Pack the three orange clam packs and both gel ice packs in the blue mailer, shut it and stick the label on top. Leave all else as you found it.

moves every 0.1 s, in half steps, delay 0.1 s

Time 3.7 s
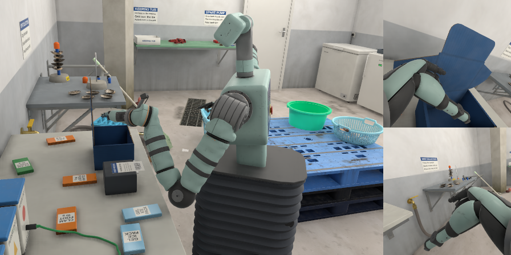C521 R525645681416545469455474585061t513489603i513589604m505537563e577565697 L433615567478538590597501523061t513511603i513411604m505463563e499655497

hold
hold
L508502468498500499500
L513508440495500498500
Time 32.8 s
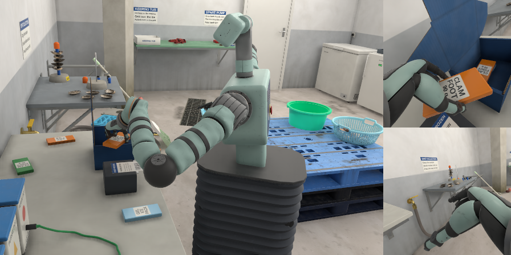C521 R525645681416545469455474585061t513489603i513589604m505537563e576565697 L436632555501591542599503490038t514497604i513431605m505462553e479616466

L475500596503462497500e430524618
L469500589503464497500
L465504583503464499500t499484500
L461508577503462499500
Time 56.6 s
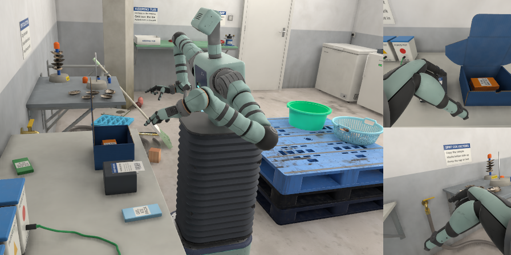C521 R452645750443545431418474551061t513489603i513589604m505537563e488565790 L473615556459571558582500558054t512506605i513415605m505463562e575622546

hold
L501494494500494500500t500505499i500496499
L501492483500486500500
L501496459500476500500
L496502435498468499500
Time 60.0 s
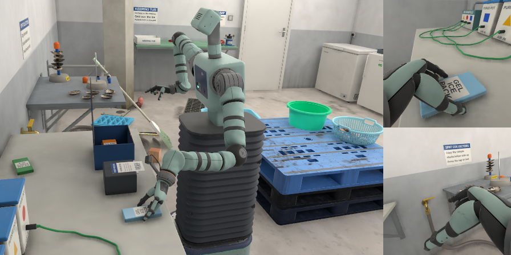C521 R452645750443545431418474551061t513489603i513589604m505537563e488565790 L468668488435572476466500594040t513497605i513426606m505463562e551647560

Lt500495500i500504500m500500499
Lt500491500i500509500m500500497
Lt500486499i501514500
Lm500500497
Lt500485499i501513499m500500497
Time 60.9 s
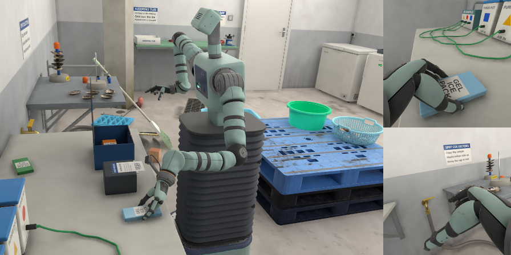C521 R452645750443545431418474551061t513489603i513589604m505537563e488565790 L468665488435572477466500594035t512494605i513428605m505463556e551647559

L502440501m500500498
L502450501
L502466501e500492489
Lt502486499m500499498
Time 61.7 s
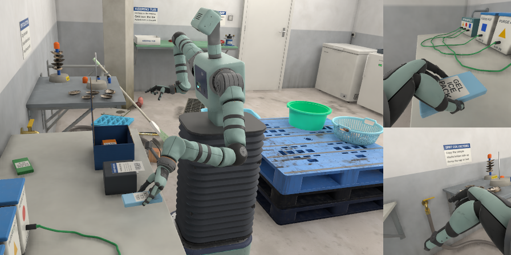C521 R452645750443545431418474551061t513489603i513589604m505537563e488565790 L468654488435572476466500594036t513493605i513428605m505462553e550645557

R488500488500494500500t500508501i500492501 L500482504500506500500
R472504470502486501500t500511501i500489501 L495468511498514499500
R453514453503482503500t500512500i500488500 L489454526498524499500
R441524441503480503500t500511500 L481442544499530497500
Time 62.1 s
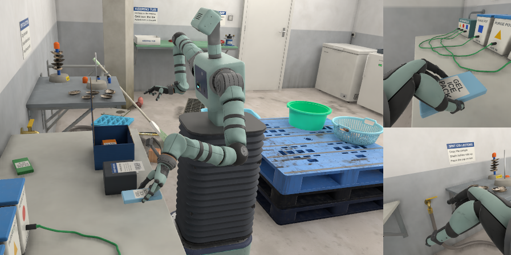C521 R447646745448546428415473545047t513498605i513579606m505537563e491569792 L467650490434572481473501596036t513493605i513428605m505462553e552643555

R436528437503478503500t500512500i500492499 L472440562499534497500e511478481
R433528433502478505500t500512500i500489500 L465442574499538497500e504478480
R432526432502478505500t500511499i500489500m501500499 L460446581501538498500e497480481
R431526430503478503500t499500500i500498500m501500500 L458450584501538498500e491480481
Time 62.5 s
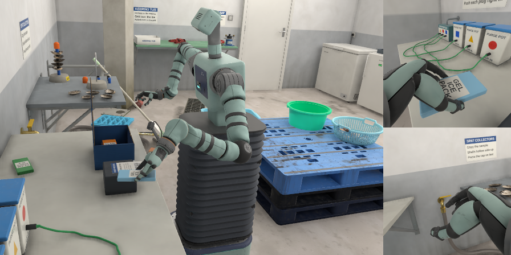C521 R433653730458545421410469530027t513512605i513567605m505537563e498590797 L460638505432574498499502600036t513493605i513428605m505462553e553639551

R431522430503478503500t500502500i500498500 L458454584499538497500
R431516430503478503500t501509499i501488498m500500499 L460460585501538498500
R431508430503476503500t502524494i502474493m500500497 L463464584501538498500
R431500430503474503500t500501500i500499500m499500500 L463468584498538499500
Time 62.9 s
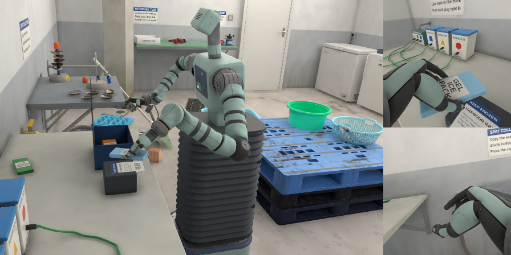C521 R417658714471545416407466514016t513519604i514558604m506537562e490609792 L451629524436575516526502596036t513493605i513428605m505462553e549635547

R433482429503474499500t499493501i499510502m500500501 L462472586498538499500
R437464430503474497500 L460480585501538498500
R449444433504478495500 L460486585501538498500
R460428436506484492500 L459492587501538498500
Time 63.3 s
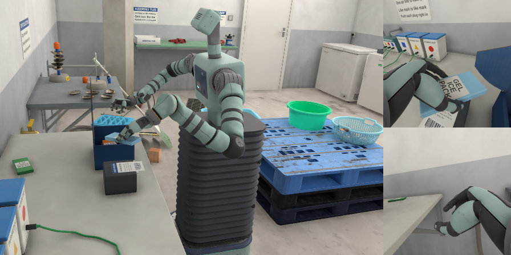C521 R405654701486546412406466497018t513518604i513561605m505537562e478611786 L444625541443576530549502587036t513493605i513428605m505462553e544632545

R475420434507488490500e469510475 L460498590501538498500e449502506
R484420432508492488500e491566465 L459502593498538499500
R489424432508496488500e484576451 L456508594498538499500
R489430432509502489500 L454516593501536498500
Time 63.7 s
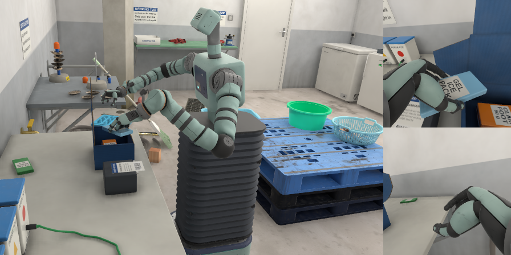C521 R398639685499550414405473486021t512516604i513563605m506537562e470615780 L435625561455577544571502570036t513493605i513428605m505462553e534632546

R490434423509504489500 L455524587501536498500
R491438417509506489500 L457530582501538498500
R495444412509506489500 L465538570501538498500
R498446411508506488500 L471546555498534499500
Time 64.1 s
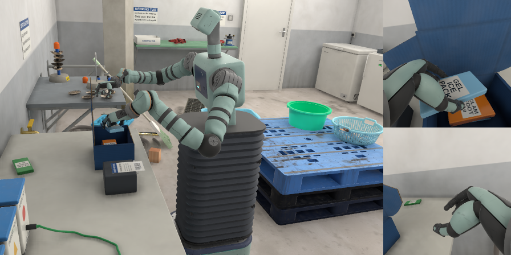C521 R395623666502556417402484487021t512516604i513563605m506537562e456621763 L424632582472578556590500544036t513493605i513428605m505462553e520635552

R499450410509506489500 L485556533500524500500e484528530
R497456409509506489500 L497562512500512500500
R498466411509504489500 L501558503
R501476419509502491500 L502546501
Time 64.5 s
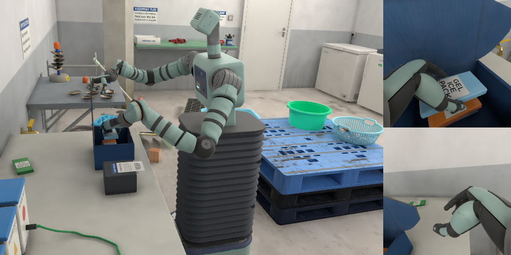C521 R394614646504561421401494491021t512516604i513563605m506537562e444616743 L422645588481579559595500530036t513493605i513428605m505462553e520640557

R503490440505500494500 L502536501
R503500464502500495500 L501522503
R502502486501500498500 L504510502
L504500502
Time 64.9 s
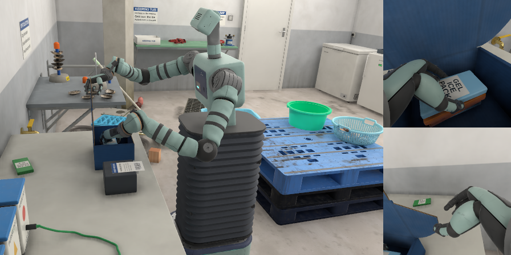C521 R393613635507564424400500491021t512516604i513563605m506537562e441613735 L422652588481579559595500530036t513493605i513428605m505462553e522643559

hold
hold
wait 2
R503494503
hold
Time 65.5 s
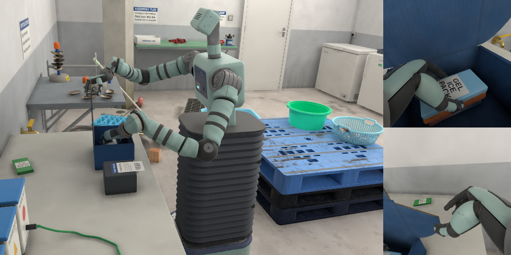C521 R394613634507564424400500491021t512516604i513563605m506537562e441613734 L422653588481579559595500530036t514493605i513428605m505462553e522643559

hold
R504496502
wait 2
L501496503498500499500t500493500i500507500
Lt501500500i500501500
L502496501t500501500i500499500
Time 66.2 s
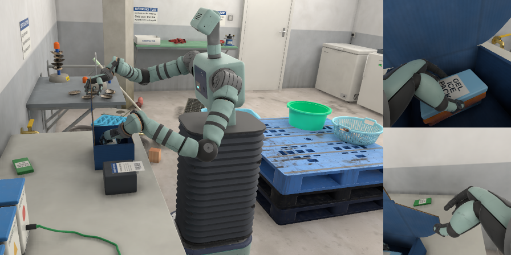C521 R394613634507564424400500491021t512516604i513563605m506537562e441613734 L422653588481579558595500531036t514494605i513428605m505462553e522643559

L502494501502500501500t500501500i500498500
L502488501t500502500i500498500
L502480501t500503500i500497500
L502466501t500508500i500492500m500501504
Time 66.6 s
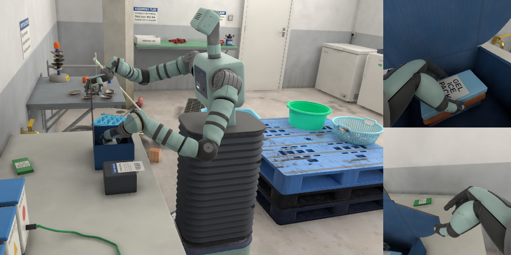C521 R394613634507564424400500491021t512516604i513563605m506537562e441613734 L422651588481579559595500531040t514496605i513425605m505462553e522642559

L502458501t499508500m500502506
L501470503m500501507
Lm500500505
Lm500500504
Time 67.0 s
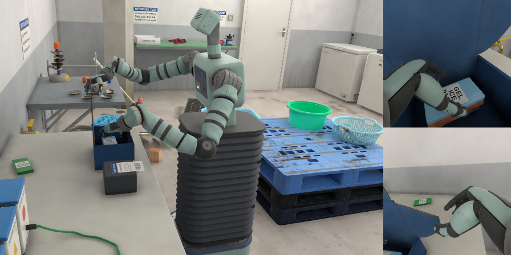C521 R394613634507564424400500491021t512516604i513563605m506537562e441613734 L422645588481579559595500531051t513504605i513417605m505464559e520640557

hold
Lm500500502
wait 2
L503496503
hold
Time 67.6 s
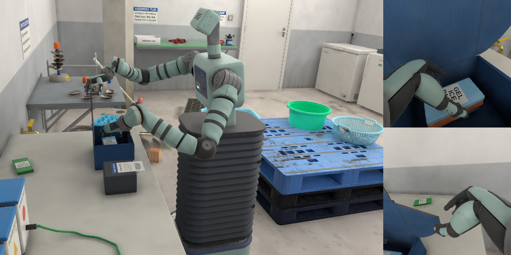C521 R394613634507564424400500491021t512516604i513563605m506537562e441613734 L422645588481579559595500531051t513504605i513417605m505464562e520640557

hold
hold
L507482503t500495500i500506500
L512466503t500489500i500511500
L513446490502500501500t500489500i500511500e496482485
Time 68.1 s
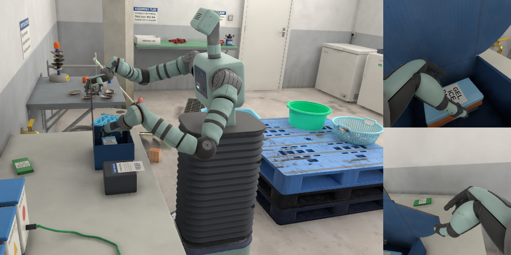C521 R394613634507564424400500491021t512516604i513563605m506537562e441613734 L423643589481579559595500531047t513502605i513421606m505464562e520638555

L514434473504498502500t500490500i500511500
L517432453505496502500t500490500i500510500
L519438432505496502500t500491500i500505500
L520442421505496502500t500502500i500501500
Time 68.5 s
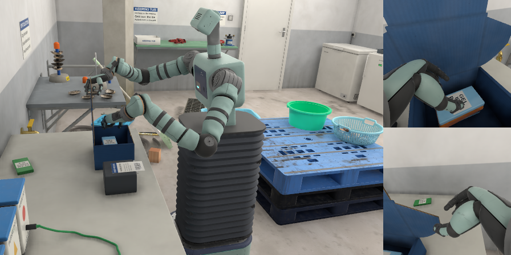C521 R394613635507564424400500491021t512516604i513563605m506537562e441613734 L425630581479577561595500533027t513489605i513434606m505464562e522631549

L521446419507496503500t500498499i500506499m500500499e516470474
L520446421507496503500t500500499i500502500m500499500e512472479
L517444422505496502500t500496500m500499500e507466479
L513442421505494502500t500496500i500503500m499500500e500464480
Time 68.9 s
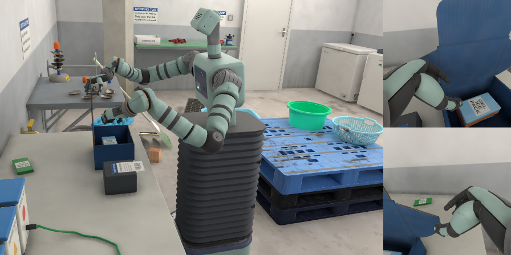C521 R394613634507564424400500491021t512516604i513563605m506537562e441613734 L429620565476573564594500535024t513487604i513438605m505463562e525626544

L507448420505494502500t500498500i500499500m500501500
L495458417507494503500t500499500i500499500
L483472416507494503500
L470496430509492504500
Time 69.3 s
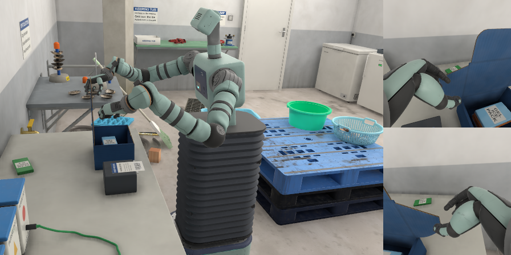C521 R394613634507564424400500491021t512516604i513563605m506537562e441613734 L429608544471569567592500539021t513484604i513437605m505464562e523617540

L465518451507492503500
L471524483505494502500m500499500
L482520507
L492510512
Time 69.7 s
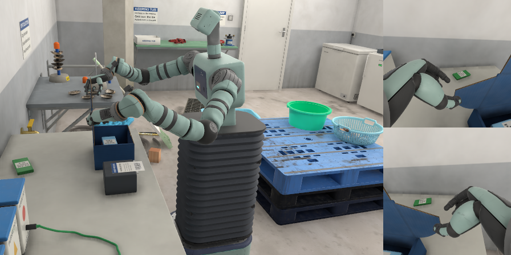C521 R394613634507564424400500491021t512516604i513563605m506537562e441613734 L422612535467564570590500543022t513484604i513437605m505464562e518617542

hold
hold
hold
hold
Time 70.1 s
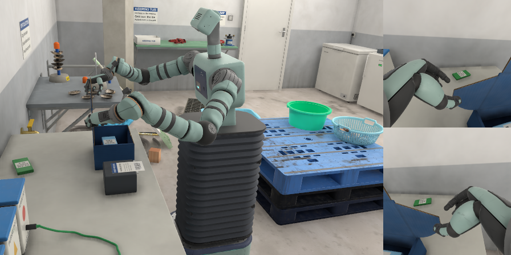C521 R394613634507564424400500491021t512516604i513563605m506537562e441613734 L421613536467564569590500543022t513484604i513437605m505463562e517618542

hold
hold
L502496505
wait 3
R502508490t501505500i500495500 L496508514t500495500i500505500
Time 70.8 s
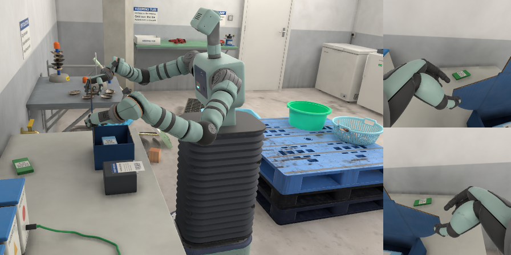C521 R394613634507564424400500491021t512516604i513563605m506537562e441613734 L421613536467564569590500543022t513484604i513437605m505463562e518618542

R504520476 L489518524
R504524471t500505500i500495500 L487522529i500505500
R504522471t500504500i500495500 L488522527t500496500i500505500
R504518476t500503500i500495500 L491518525t500496500i500505500
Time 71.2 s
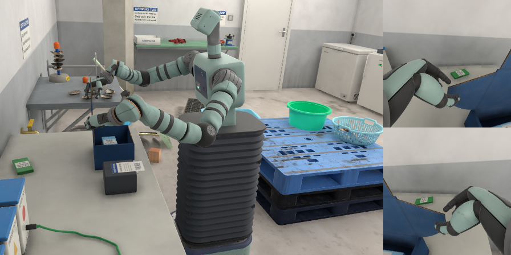C521 R394617629507564424400500490014t513521604i513558605m506537562e441616729 L419618541467564569590500543015t513480604i513442605m505463562e517622545

R505512485t500503500i500495500 L495510517t500496500i500505500
R502504495t500503500i500495500 L498502510t500496500i500506500
Rt499503500i500495500 Lt499496500i500505500
Rt500504500i501495500 Lt500496500i501506500
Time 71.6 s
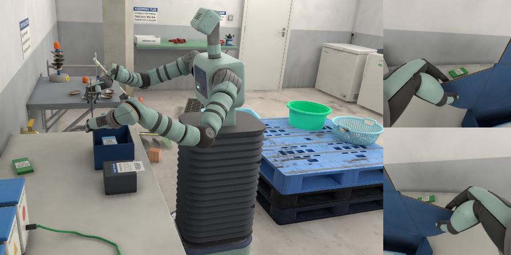C521 R394620626507564424400500491008t513524604i513552605m506537561e441617727 L418620543467564569590500543008t513476605i513448606m505463561e517623545

Rt500504500i501495500 Lt500496500i501506500
Rt500504500i501495500 Lt500495500i501506500
R504498500t500504500i500495500 L501498507t500495500i501506499
R509498500500502500500t500504500i500495499 L505498509500496500500t500495500
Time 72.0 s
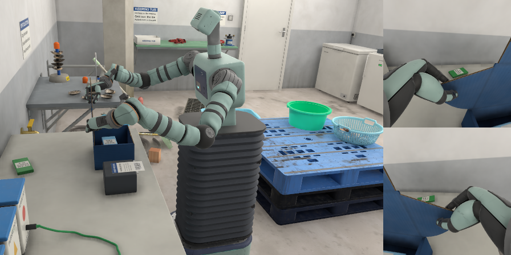C521 R394620626507564424400500491001t513529604i514547606m506537561e441617727 L417620543467564569590500543000t513471605i514454606m505463560e517623545

R514498502500506500500t500504500i500499499 L510498511500492500500t500495500i500501500e508516506
R519498502500510500500t500504500 L516498514500492500500t500495500e514518504
R522496501500512500500t500504500 L517498516500490500500t501495498i501507497e522514501
R530496500498516499500t500504500 L522498521500484500500t501491496i502515494m500500499
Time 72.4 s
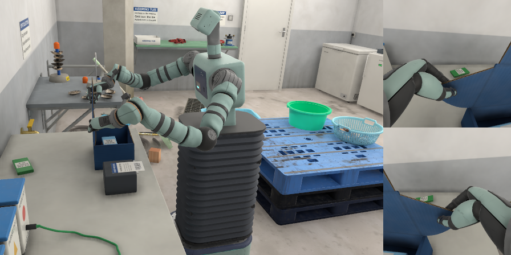C521 R397620626502565424400499497000t513533604i514547606m506537560e442619727 L420620544463564567587500548000t513466605i514454606m505463560e521626545

R538498497498520499500t500503499i501496499 L528498526500480500500t501486493i503520491m500500498
R544498494500524500500t501508497i502489496m499500500 L534498532500476500500t501487494m500500498
R550498487501528498500t501513494i503483493m500500498 L533498539500472500500t501488495i504518492m500500498
R549498483500530500500i503481492m500500498e513520447 L529498543500472500500m500500498
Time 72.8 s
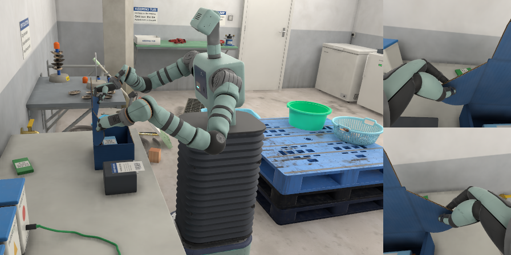C521 R403620626492564424401500510000t513536604i514548606m505537560e444623724 L425620547454564561580500561000t513465604i514455606m505463557e528628545

R547498479500530500500m500500497e516518439 L525498546500472500500i503517492m500500497
R542498475500530500500 L520500548500472500500t500486494
R538500469500530500500t501514494i502484493m500500497 L515500550500470500500
R535500465500530500500 L510500551500470500500m500499498
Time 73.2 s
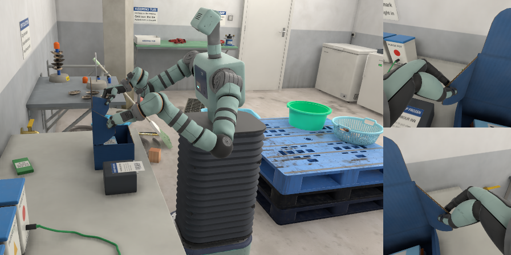C521 R411620622475564428406500533000t514535604i515546605m505537557e448628712 L430620555441564549564500577000t515467604i514456605m505463555e534632546

R532500462500528500500 L505500553502472501500
R527500459500528500500t499514494m500500498 L499502552503474499500
R525504459498528499500e534496428 L496504553503476499500t497487495
R531518470498520499500e529500454 L506518546503482499500
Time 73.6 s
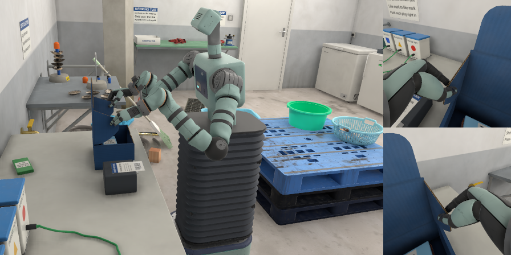C521 R417621615458565436416499554000t515536604i513549606m505537555e456632693 L431621564431564533544501590000t516466604i513452606m505462553e529637551

R537534486498510499500t498512495i504479492m500501499e534522478 L521534538503490499500t496488496i504522491
R537546501e534538502 L528546526
R532552512 L531552514
R526552516497494497500 L526552505503508499500
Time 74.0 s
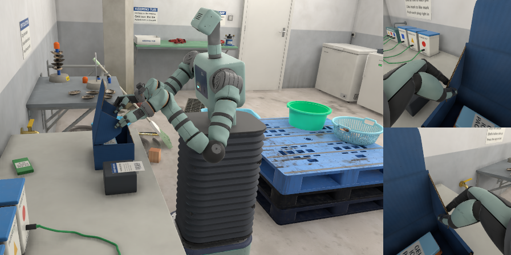C521 R425628612450564441423498564000t514535603i513552606m505538553e466638688 L436628570427564524533501594000t514468604i513450607m505462553e533644557

R517548516499492497500 L520548500503510499500
R510534513 L512534499
R505522509500494496500e507516518 L507522499
R502512505 L504512502
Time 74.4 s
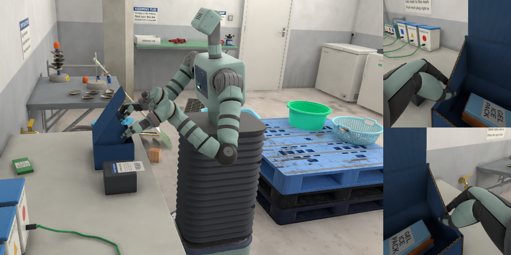C521 R428637615451564440421498562000t513535603i513550606m505538553e468643694 L440637569428564526535501594000t511468604i513450607m505462553e542645557

hold
hold
R502500501496498498500t500510496i503484494
R502500501496498500500t500503499i501494499e505506504
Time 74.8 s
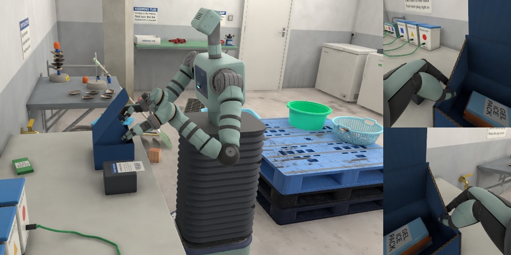C521 R428638616452564440421499562000t513534604i513550606m505538553e468643694 L441638569428564527535501594000t511468604i513450607m505462553e543646557

R502498501t500499500i500501500e503502503
R504498502500496496500t500499500e497496503
R501498503t500499500i500501499e497498503
R500498504498498499500t500498500i500501500e501504503
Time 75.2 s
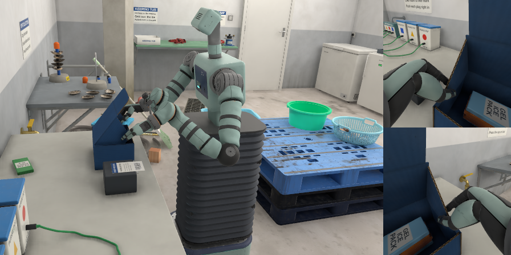C521 R428638616453564439420500561000t513532604i513553607m505538553e468643694 L441638569428564527535501594000t511468604i513451607m505462553e543645557

Rt500494500i499505499m500500501e500502500
R502494505501500498500t500486500i500510499m500501503
R508484512t500485500i500514498m500499505e498496499
R515472520502500501500i500510499m500497505e497496503
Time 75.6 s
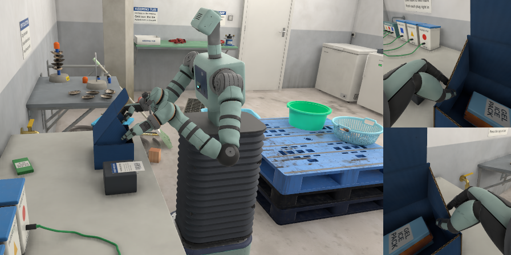C521 R429637617454564439420500560016t513521604i513562605m505538556e469644695 L441638569428564527536501593000t511468604i514451607m505462553e543645557

R521458527503496503500i500503500m500499506e498502504 Lt502486495i504523491
R524448530506492507500i500498500
R525444522510486513500m500501503e504504500
R526444511512480518500e503498499
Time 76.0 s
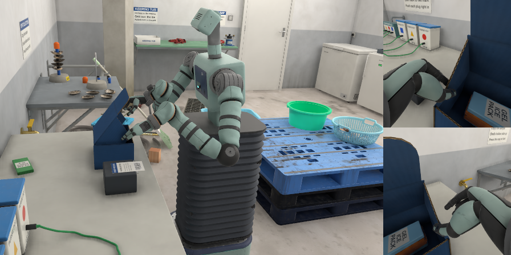C521 R434627622454565439417493555022t513516604i513564605m505537562e469645695 L441638569428564527536501593000t511468604i513452607m505462553e543646557

R525446502513478521500e489490500
R525450498514476522500
R525450494514476522500
R527448488513478521500
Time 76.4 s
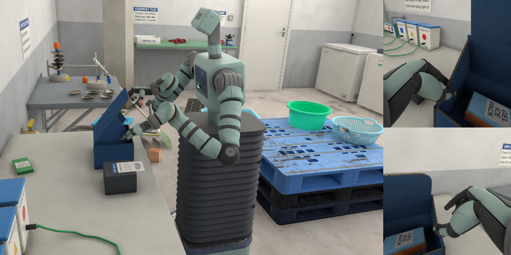C521 R439616621455564438411474537022t513515604i513564605m505537562e466642695 L441638569428564527536501593000t512468604i513452607m505462553e543645557

R531446483513478521500e470466484
R535442481513476521500e469460482
R532442473513476521500e469454475
R529442465512478523500e468446473
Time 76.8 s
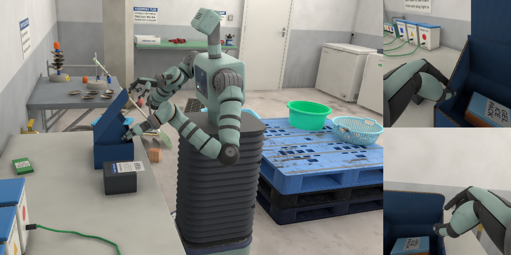C521 R445605617456563437411459521022t513515604i513564605m505537562e461636692 L441638569428564527536501593000t512468604i513452607m505462553e543645557

R522446455512478523500e460432476
R515452447514478522500e453416483
R503462444514478522500e451410491
R494470445512478523500e457412498
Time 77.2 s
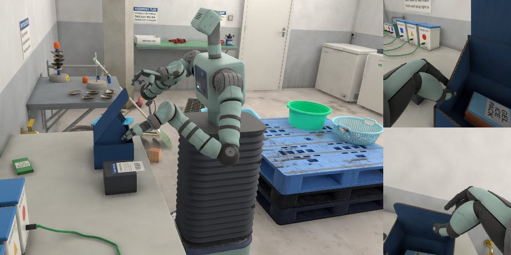C521 R449594604455563436419441499022t513515604i513564605m505537562e450616686 L441638569428564527536501593000t512468604i513452607m505462553e543645557

R485482450513480521500e462420507
R481494459512482518500
R481504474508486512500
R485510489505490509500
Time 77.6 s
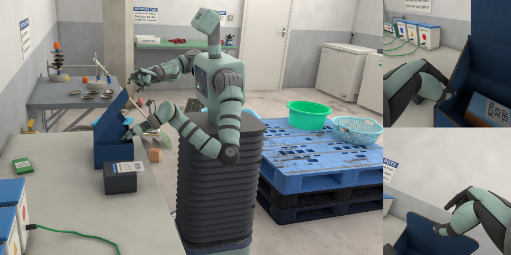C521 R445592594455562436429431484022t513515604i513564605m505537562e444603687 L441638569428564527536501593000t512468604i513452607m505462553e543645557

R492506499
hold
hold
hold
R493508501t500504501i500496501
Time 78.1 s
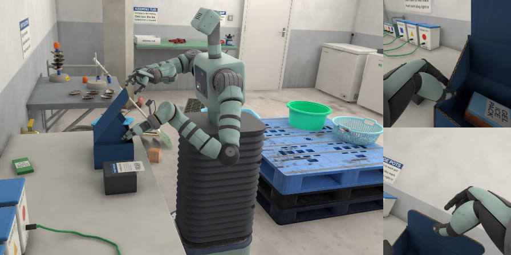C521 R444594593455562436431430481022t513515604i513564605m505537562e443602689 L441638569428564527536501593000t512468604i513452607m505462553e543645557

R485518500500502500500
R483522499499504502500i500496500
R485522500t500505500i500494500e498500505
R488516501500502500500t500505500i500494500
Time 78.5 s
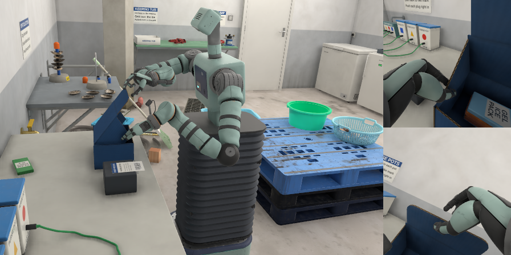C521 R441598593453561436431430483017t513519605i513560605m505537562e443603690 L441638569428564527536501593000t512468604i513452607m505462553e543645557

R492510503t499505500i500495500
R497504503t499505500i500494500
Rt499505500i500494500
Rt500505500i500494500 Lt502487496i504523490
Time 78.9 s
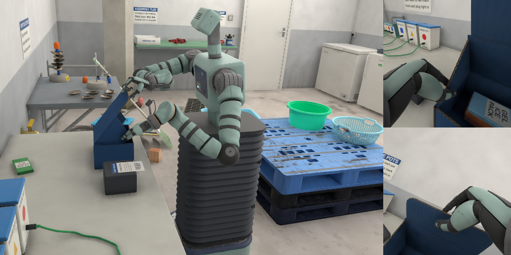C521 R439600593453562437431430483008t513525605i513553606m505537562e443603690 L441638569428564527536501593000t512468604i513452607m505462553e543645557

Rt500506500i501493500
Rt500506500i501493500
Rt500506499i501493499
R503498503t500506500
